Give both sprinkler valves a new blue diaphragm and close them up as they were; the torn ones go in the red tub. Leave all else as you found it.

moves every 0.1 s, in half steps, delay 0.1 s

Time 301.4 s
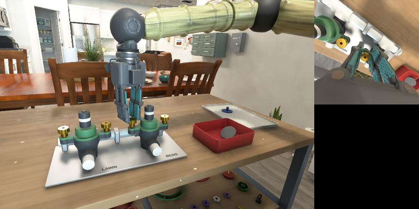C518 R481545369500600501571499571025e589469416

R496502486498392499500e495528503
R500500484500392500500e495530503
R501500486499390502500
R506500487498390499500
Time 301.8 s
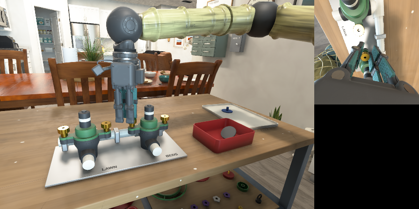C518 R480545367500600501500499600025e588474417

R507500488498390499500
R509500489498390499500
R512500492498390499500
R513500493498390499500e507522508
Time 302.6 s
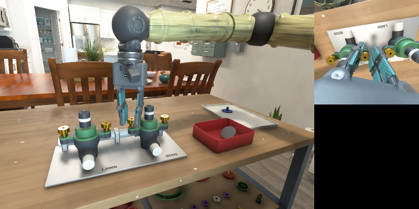C518 R484545363499600500400499495025e590481419

R509500505501424498500
R504500501500466500500
R500500500500492500500
hold
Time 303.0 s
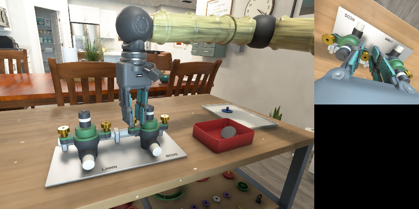C518 R486545364500600500417499445025e592483420

R500500500500500500510
R500500500500498500506
R500500500500496500500
R497498497500522500500
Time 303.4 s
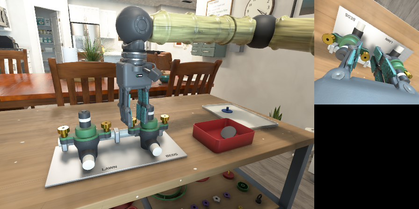C518 R486545364500600500417500444031e591483420

R493498497500566500500
R488496496500596500500e491486492
R487498497501604498500e491490492
R487500500500604500500e491488492
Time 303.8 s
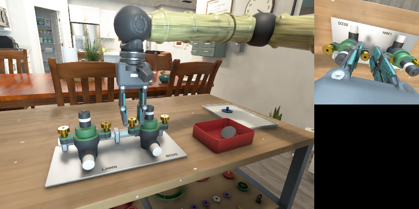C518 R484545363499600500402499482031e590481419

R487500503500606500500e492488494
R488498506500606500500
R489500507500608500500
R490500510500610500500
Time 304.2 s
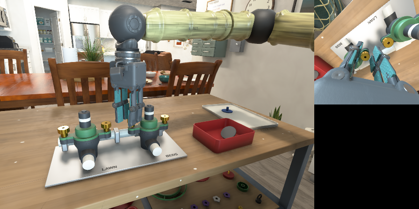C518 R481545364500600500417500556031e588478418

R494500511500608500500
R497500513500608500500e503488500
R499500514500608500500e504490501
R501500514500606500500e507484501
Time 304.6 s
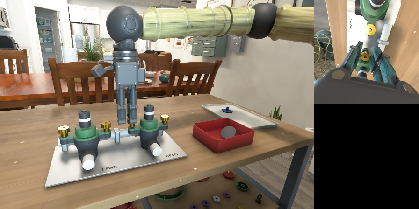C518 R480545366500600500484500599031e588474417

R503498513500604500500e506482499
R507498511500604500500
R508500509500604500500
R509502508500604500500
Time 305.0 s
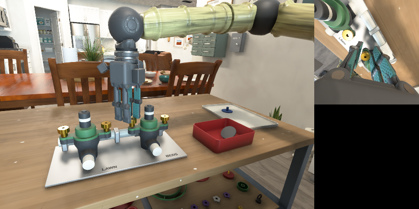C518 R481545369500600500559500581031e589471417

R511502506501602498500
R509502505501582498488e507486501
R506500499500544500500e504494501
R501502498500492500500
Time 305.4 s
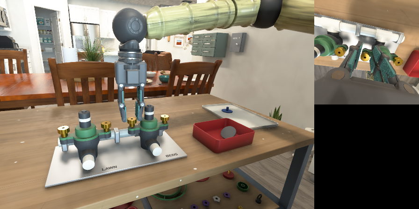C518 R483545370500600500597500523031e591466417

R493500497500438500500
R489500494500406500500
R489500491500396500500e489530501
R490500490500394500500
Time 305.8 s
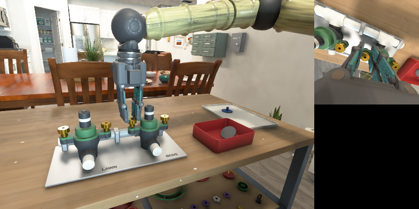C518 R481545370500600500585500553023e590468416

R494500488499394502500
R496500486499394502500
R499500486497394500500
R501500486498394499500e499526504
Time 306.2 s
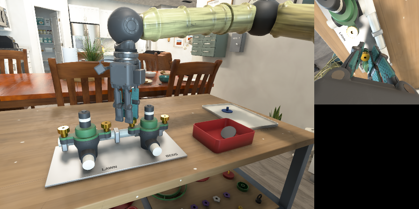C518 R480545368500600501522499597023e588472416

R504500485498392499500
R506500487498390499500
R509500489497392500500
R510500490497392500500
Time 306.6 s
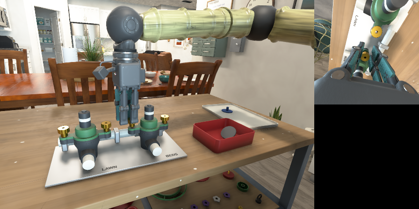C518 R480545365500600501445499583023e588477417

R512500492498392499500e505520507
R512500494500394500500e505520507
R513500497500396500500e511516509
R513500500500396500500e509514508
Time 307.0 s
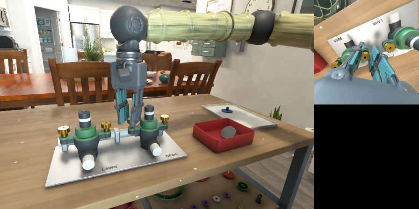C518 R483545363500600500402499519023e589480419

R513500503500394500500e509514508
R510500503500414500510e506510505
R506500502500454500508e503506503
R500498500501502498500
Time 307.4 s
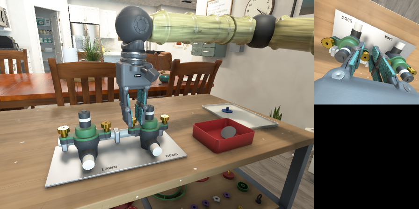C518 R485545364499600500414499448028e591483420

R493496497501556498500
R488496496500592500500
R487498497500602500500e492490494
R487500500500604500500e492492494
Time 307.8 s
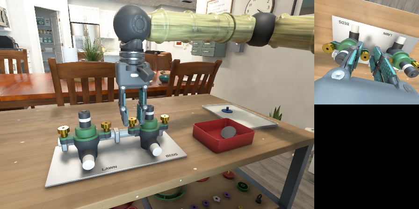C518 R484545363500600500403500478031e590481419

R486500501500606500500e492490494
R487500503500608500500
R489500507500606500500
R491500511500608500500
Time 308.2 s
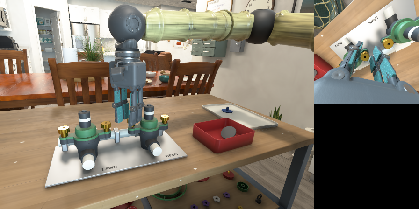C518 R481545363500600500415500553031e588479418

R493500512500610500500
R496500512500610500500e501488498
R497498513502608501500e503490500
R501500514502606501500
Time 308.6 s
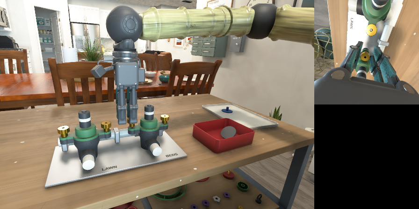C518 R480545366500600500480500598031e588475417

R503498513500604500500
R507498511500604500500
R508500509500604500500
R511500509500602500500
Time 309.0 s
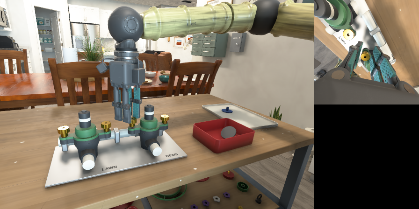C518 R480545369500600500556500583031e589471417

R512502507500604500500e512480502
R509502505500588500488e507486501
R504502501500552500500
R501500498500504500500
